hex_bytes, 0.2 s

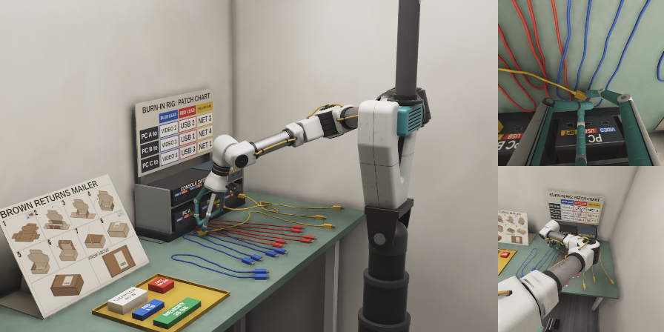R -155 747 2090, -28 96 8, -84 -20 -50, 22, tips 0 21 186, 14 8 199, -14 8 199. Base. Camera 781, 0 25 97, 100 0 0

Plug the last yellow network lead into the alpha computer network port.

7E37E3895800800800DF7800800800800800800800800800800800800
